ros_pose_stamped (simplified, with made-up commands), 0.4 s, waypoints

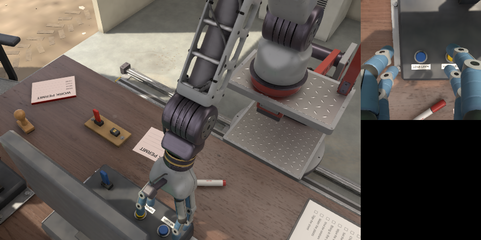R 879 7 137, 36 0 -93, 1 -100 0, 77, tips 18 -47 154, 18 46 154, -18 46 154, -18 -46 154. Camera 1105 219 802, -53 -39 -75, -59 80 0
pose: {position: {x: 0.8792, y: 0.0065, z: 0.1367}, orientation: {x: 0.983, y: 0.006, z: 0.184, w: 0.000}}
gripper: {position: 0.0772}
thumb: {thumb_x: 0.0180, thumb_y: -0.0474, thumb_z: 0.1536}
index: {index_x: 0.0184, index_y: 0.0458, index_z: 0.1542}
middle: {middle_x: -0.0184, middle_y: 0.0461, middle_z: 0.1541}
ring: {ring_x: -0.0184, ring_y: -0.0461, ring_z: 0.1543}

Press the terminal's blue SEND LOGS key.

pose: {position: {x: 0.8058, y: 0.0057, z: 0.1934}, orientation: {x: 0.984, y: 0.006, z: 0.176, w: -0.001}}
gripper: {position: 0.1261}
thumb: {thumb_x: 0.0180, thumb_y: -0.0754, thumb_z: 0.1456}
index: {index_x: 0.0184, index_y: 0.0751, index_z: 0.1468}
middle: {middle_x: -0.0184, middle_y: 0.0753, middle_z: 0.1459}
ring: {ring_x: -0.0184, ring_y: -0.0756, ring_z: 0.1464}
